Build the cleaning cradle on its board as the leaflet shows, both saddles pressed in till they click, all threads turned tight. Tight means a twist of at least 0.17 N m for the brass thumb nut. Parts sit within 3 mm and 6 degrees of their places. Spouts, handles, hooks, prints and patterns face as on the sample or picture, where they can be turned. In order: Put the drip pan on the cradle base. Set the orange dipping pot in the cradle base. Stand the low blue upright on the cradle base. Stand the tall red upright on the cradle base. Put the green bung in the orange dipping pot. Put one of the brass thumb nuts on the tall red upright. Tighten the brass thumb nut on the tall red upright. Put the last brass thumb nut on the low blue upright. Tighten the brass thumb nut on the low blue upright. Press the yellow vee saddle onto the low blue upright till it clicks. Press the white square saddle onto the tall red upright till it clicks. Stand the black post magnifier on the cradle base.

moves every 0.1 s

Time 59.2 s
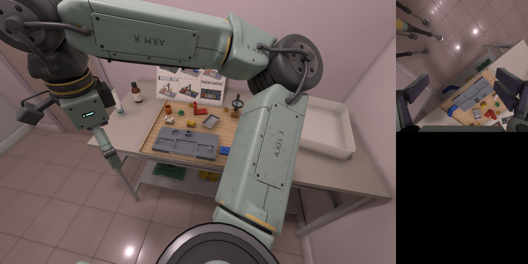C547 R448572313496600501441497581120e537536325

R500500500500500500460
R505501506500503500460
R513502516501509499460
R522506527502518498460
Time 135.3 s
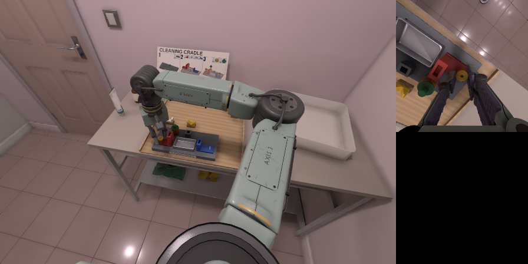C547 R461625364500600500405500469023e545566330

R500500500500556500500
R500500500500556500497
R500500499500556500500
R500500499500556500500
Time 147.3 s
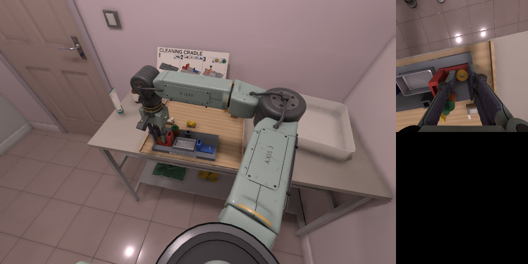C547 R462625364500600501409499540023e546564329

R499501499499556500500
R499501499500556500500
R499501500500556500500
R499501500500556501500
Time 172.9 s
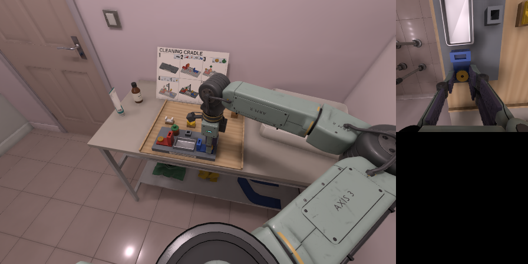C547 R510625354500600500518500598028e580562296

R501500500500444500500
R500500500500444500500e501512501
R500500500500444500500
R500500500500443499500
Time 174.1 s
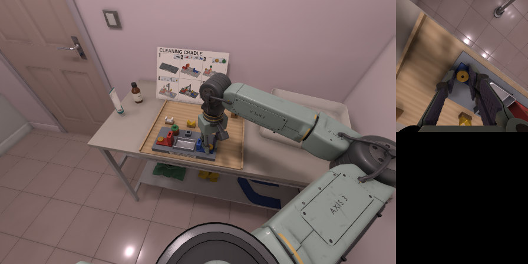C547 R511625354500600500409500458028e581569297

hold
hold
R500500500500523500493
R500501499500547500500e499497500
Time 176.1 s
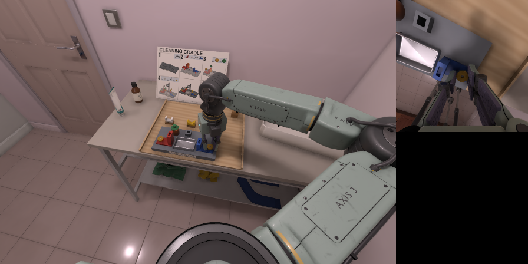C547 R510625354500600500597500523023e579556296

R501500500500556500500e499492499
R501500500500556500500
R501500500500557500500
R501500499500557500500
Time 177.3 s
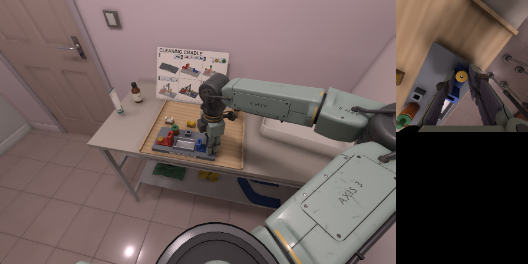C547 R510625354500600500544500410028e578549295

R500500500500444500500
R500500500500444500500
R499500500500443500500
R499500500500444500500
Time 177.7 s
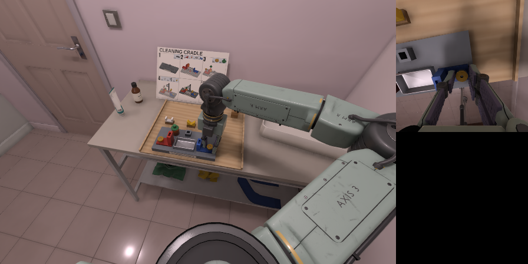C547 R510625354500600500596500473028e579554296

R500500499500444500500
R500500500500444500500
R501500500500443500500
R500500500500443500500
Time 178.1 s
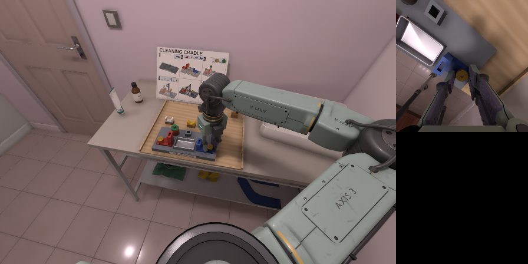C547 R510625354500600500585500553028e580558296

R500500500501444500500
R500500499500443500500e501511501
R500500499500444500500
R500500500500444500500
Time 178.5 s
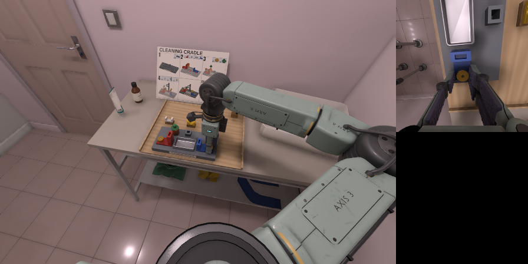C547 R510625353500600500518500598028e580562296

R501500500500444500500
R500500500500443500500
R500500500500444500500
R500500500500445500500
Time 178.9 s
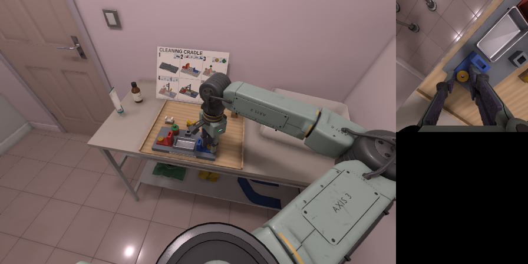C547 R510625353500600500439500580028e581565296

R500500501501444500500
R500500501501444500500
R501500500500443499500
R500500500500446499500
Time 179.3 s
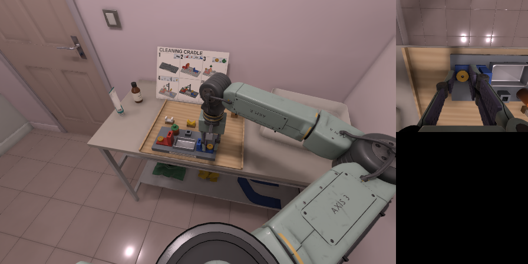C547 R511625354500600500400500509028e581567297

R500500500500454500500
R500500500500465500500
R500500500500480500500
hold
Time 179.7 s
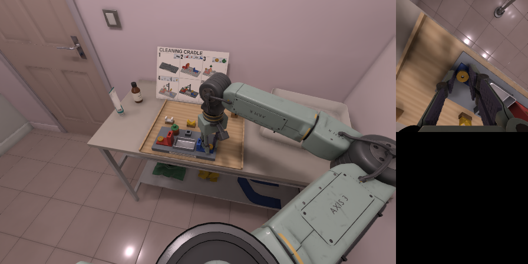C547 R511625354500600500409500458028e581569297

hold
hold
R500500500500523500493e499500501
R500500500500547500500
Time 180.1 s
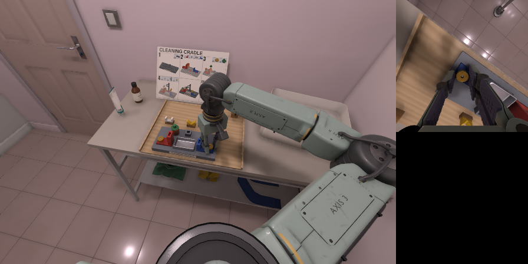C547 R511625354500600500405500469026e581569297

R500500500500556500500
R501500500500556500500
R501500500500557500500e500495499
R501500500500556500497
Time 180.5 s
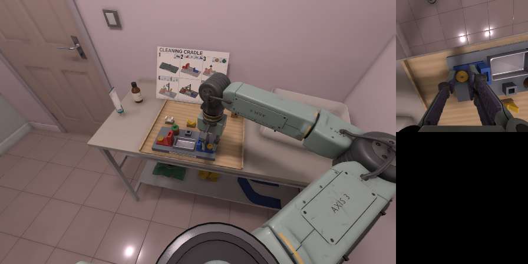C547 R510625354500600500408500540023e581566297

R501500500500557500500
R501500500500557500500
R501500499500557500500e500494499
R501500499500556500500
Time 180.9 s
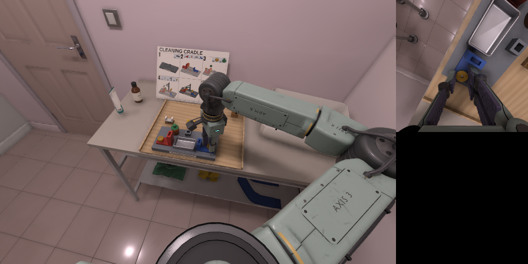C547 R510624354500600500467500595023e580563296

R501500499500557500500
R501500499500556500500
R501500499500558500500
R501500499499557500500
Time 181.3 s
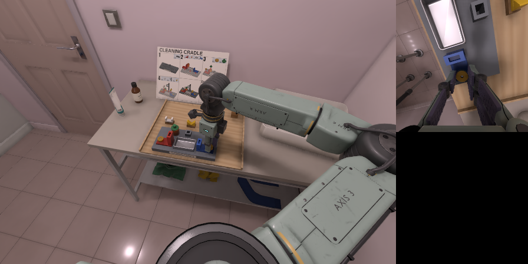C547 R510625354500600501557499582023e580560296

R501500499499557500500e499494500
R500500499500557500500
R500500499500556500500
R500500499499557500500
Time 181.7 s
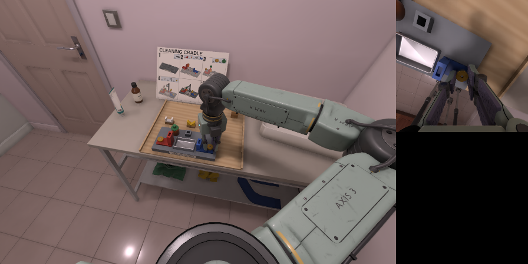C547 R510625354500600501599500513023e580557296

R500500499499557500500
R500500499500557500500
R500500500500557500500
R500500500500554500500
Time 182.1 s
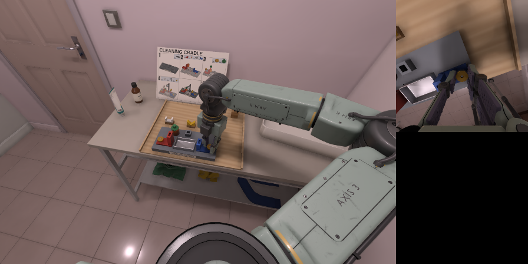C547 R510625354500600500576500435023e578552296

R500500500500541501500
R500500500500526500500
R500500500500521500500
R500500500500519500500
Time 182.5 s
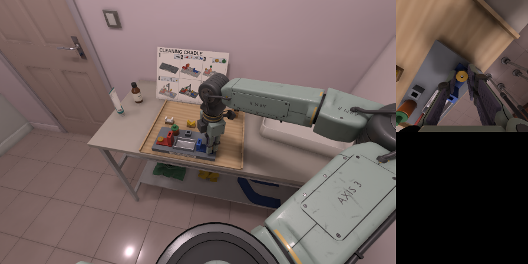C547 R510625354500600500537500407023e577548295

R500500500500518500500e500499499
R500500500500519500500
R500500500500523500500
R500500500500522500505
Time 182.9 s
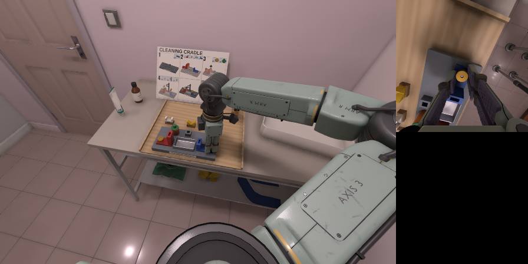C547 R510625354500600500508500400023e577547295

R500500500500495500500
R500499500500463500500
R500500500500447500500
R500500500500444500500
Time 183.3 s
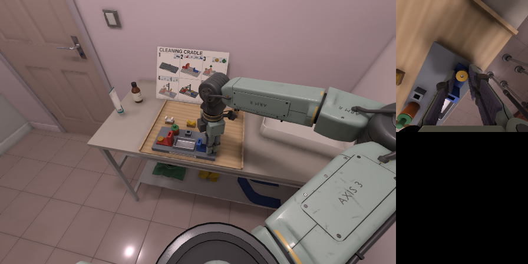C547 R510625354500600500544500410028e578549295

R500500500500444500500
R500500500500444500500
R500500500500444500500e504515501
R499500500500444500500
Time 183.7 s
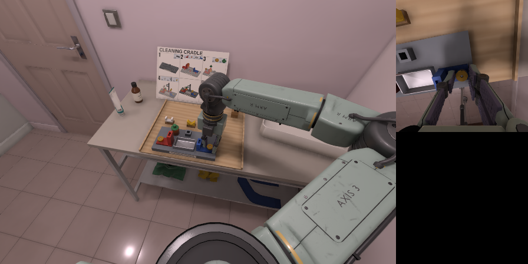C547 R510625354500600500596500472028e579554296

R500500499500443500500
R500500499500443500500
R500500500500443500500
R500500500500443500500
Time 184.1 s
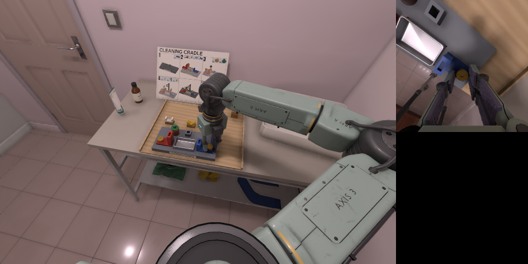C547 R510625354500600500590500543028e580559296

R500500500500444500500
R500500500500444500500
R500500500500443500500
R501500500500443500500
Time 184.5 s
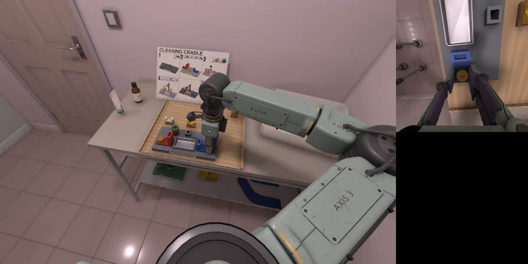C547 R510625354500600500518500598028e580562296

R501500500500444500500
R500500500500444500500
R500500500500444500500e501511501
R500500500500443500500
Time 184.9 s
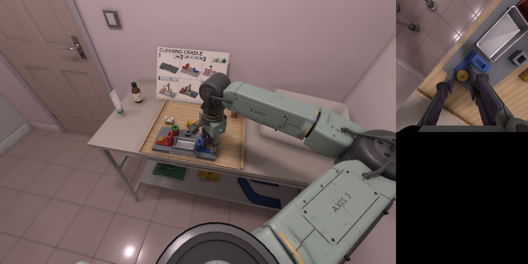C547 R510625354500600500448500586028e581566297

R500500500500444500500
R500500500500444500500
R500500500500445500500
R500500501500445500500
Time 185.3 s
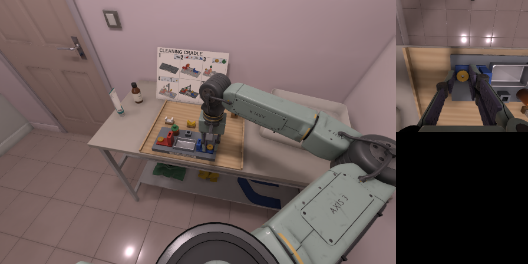C547 R511625354500600500400500509028e581569297

R500500501501454500500
R500500500501466500500
R500500500500481500500
hold
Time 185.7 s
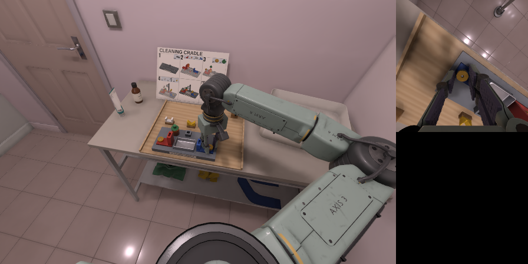C547 R511625354500600500409500458028e581570297

hold
hold
R500501500500524500493
R500501499500547500500
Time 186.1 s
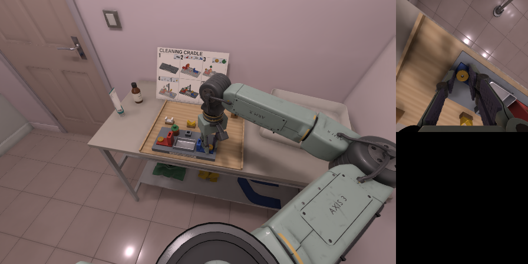C547 R510625354500600500405500470027e581569297

R500500499500555500500e499496500
R501500500500556500500
R501500500500557500500
R500500500500557500497
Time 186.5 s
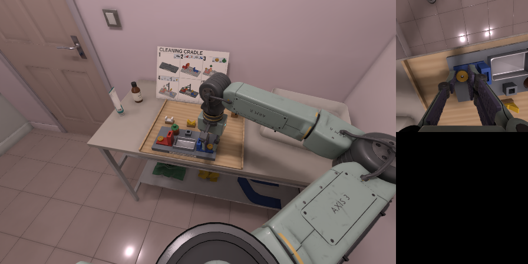C547 R510625354500600500408500540023e581566296

R500500500500556500500e500497500
R501500500500557500500
R501500500500556500500
R501500500500556500500
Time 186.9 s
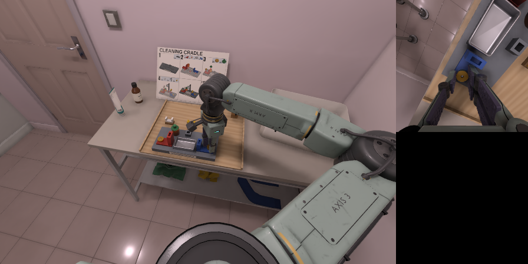C547 R510625354500600500478500597022e581565296

R501500500500557500500
R501500500500554500500
R501500500500542500500
R501500499500528500500
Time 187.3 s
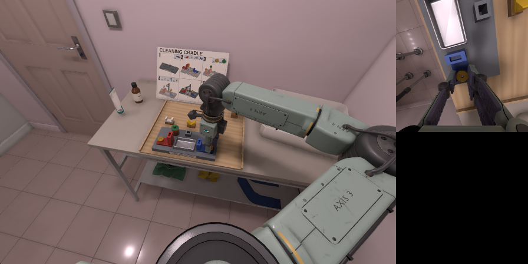C547 R510625354500600500550500587022e580562296

R501500499500520500500
R501500499499518500500
R501500499499519500500
R501500499500521500500
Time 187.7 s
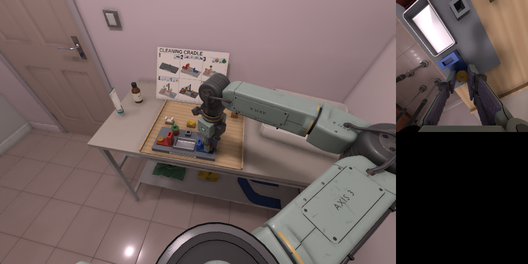C547 R510625354500600500573500569022e580560296

R501500499500534500500
R501500500499548500500
R501500500499554500500
R500500500500557500500e499492499
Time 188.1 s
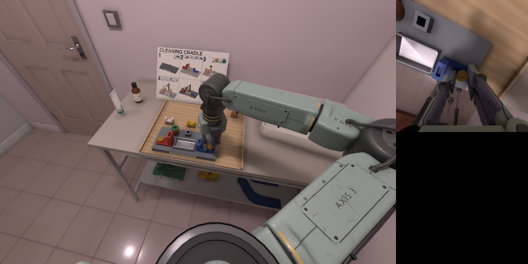C547 R510625354500600500599500513022e580557296

R500500499500557500500
R501500499499556500500
R501500500499556500500
R500500500500557500500
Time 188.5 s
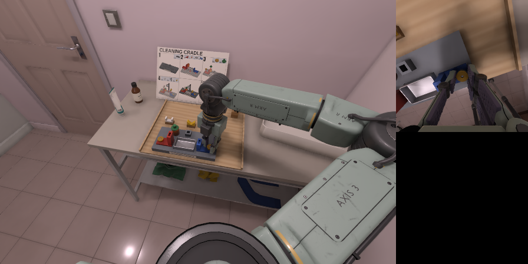C547 R510625354500600500576500435022e579553296

R500500500500557500500
R500500500500555500500
R500500500500546500500e498492499
R500500500500533500505
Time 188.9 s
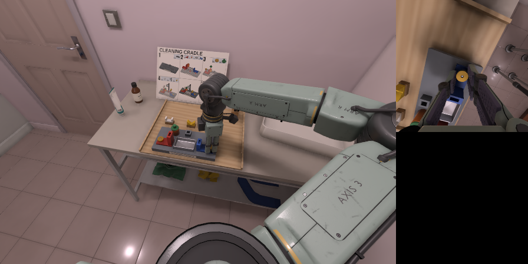C547 R510625354500600500508500400022e577548295

R500500500500511500500
R500500500500492500500
R500500500500483500500
R500500500500481500500
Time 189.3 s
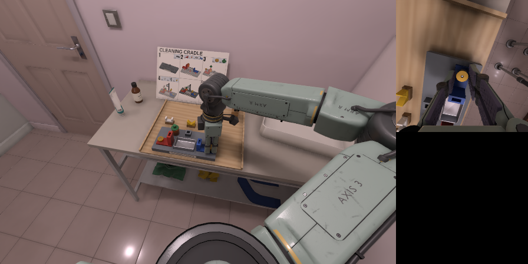C547 R510625354500600500509500400028e577548295

R500499500500481500500
R500499500500479500500
R500500500500466500500
R500501500500452500500
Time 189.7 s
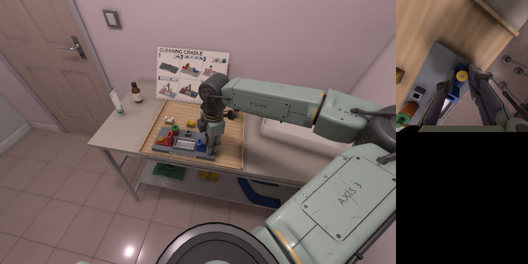C547 R510625354500600500545500410028e578550295

R500500500500445500500
R500500499500443500500
R500500499500444500500e503514501
R500500500500443500500
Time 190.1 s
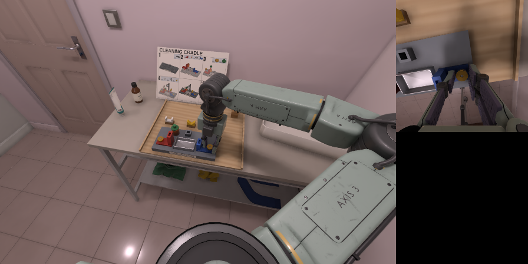C547 R510625354500600500596500471028e579555296

R500500500500443500500
R500500500500444500500
R500500500500444500500
R500500500500444500500
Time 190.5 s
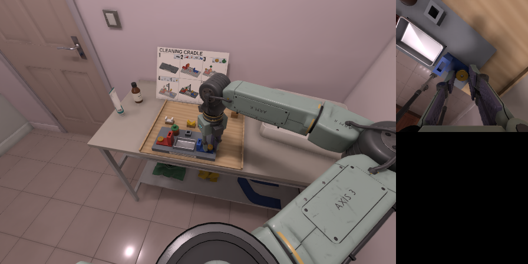C547 R510625354500600500590500543028e580559296

R500500499500443500500
R500500500500444500500
R500500500501444500500
R500500500501443500500e500509501
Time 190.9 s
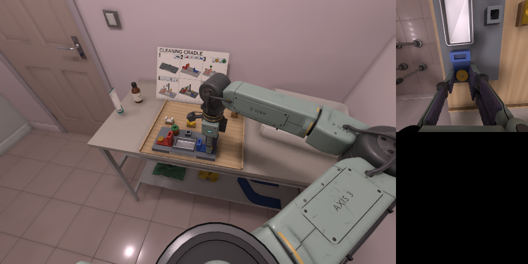C547 R510625354500600500528500596028e580563296

R500500500500444500500
R500500500500444499500
R501500500500444499500
R500500500500444500500
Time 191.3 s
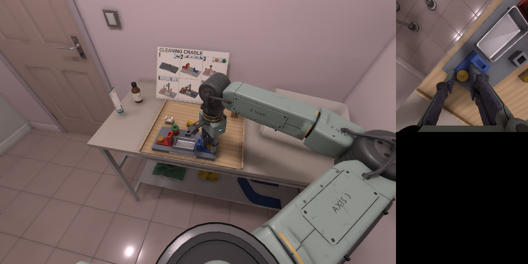C547 R511625353500600500439500579028e581565296

R500500500500445500500
R500500500500444500500
R500500500500444500500e500508501
R500500501500445500500
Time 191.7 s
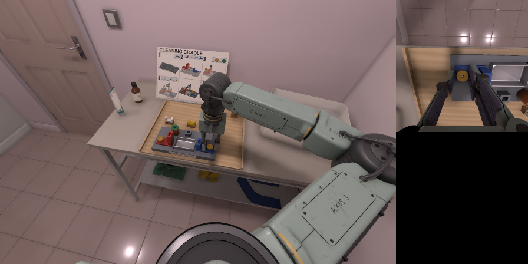C547 R511625354500600500402500519028e581568297

R500500501500454500500
R500500500500466500500
R500500500500480500500
hold
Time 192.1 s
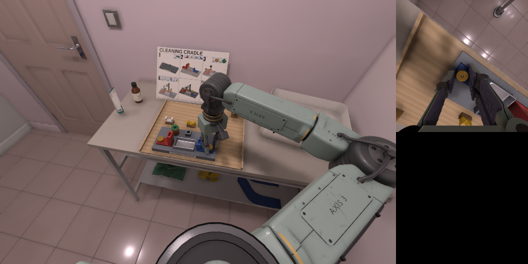C547 R510625354499600500409500458028e581570297

hold
hold
R500500500500523500491
R500500499500547500500
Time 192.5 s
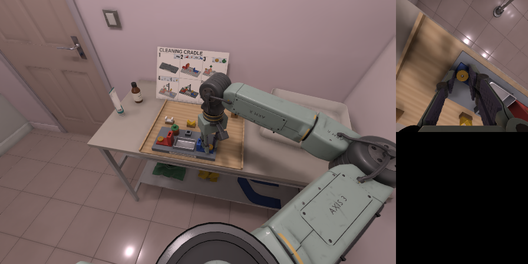C547 R510625354500600500408500460028e581569297

R500500499500556500500e499496500
R500500500500557500500
R500500500500556500500
R500500500500485500495
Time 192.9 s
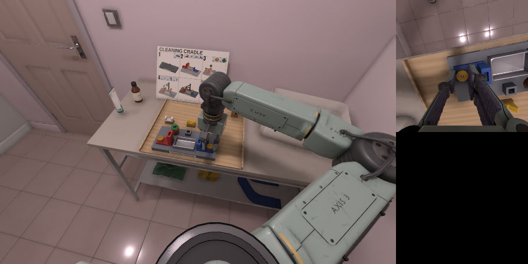C547 R510624354500600500408500539023e581566297

hold
hold
hold
hold
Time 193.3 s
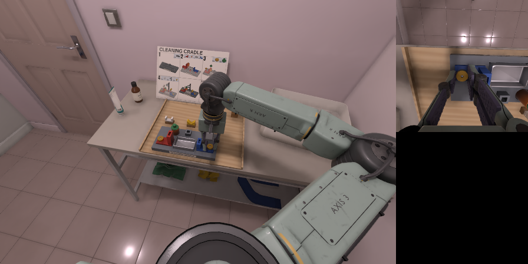C547 R510624354500600500402500518022e581567297

R500500500500505500490
R500500500500508500500
R501500500500510500500
R501500500500510500500
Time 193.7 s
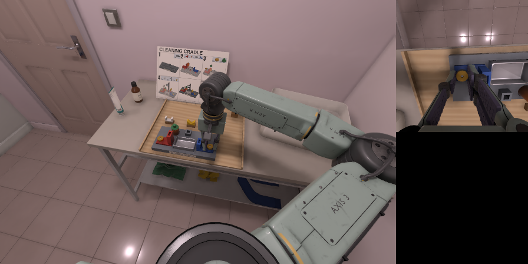C547 R510624354500600500404500527022e581567297

R501500500500510500500
R500500500500510500500
R500500500500509500500
R501500500500508500500
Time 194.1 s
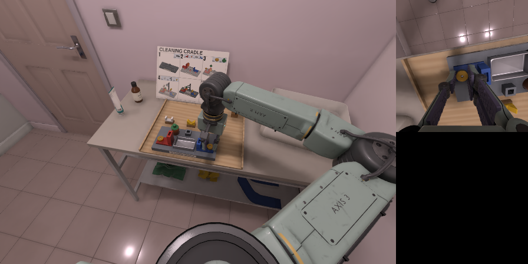C547 R510624354500600500408499539022e581567297

hold
hold
R501500500500501500510
R501500500500501500506
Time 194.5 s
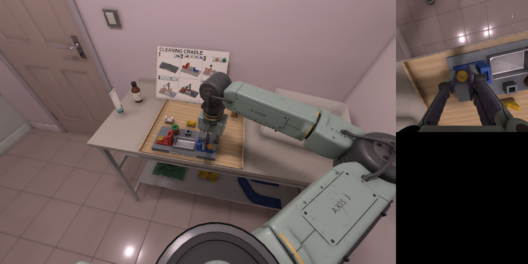C547 R510624353499600500409499542023e581566296

hold
hold
R499498500
R499488500
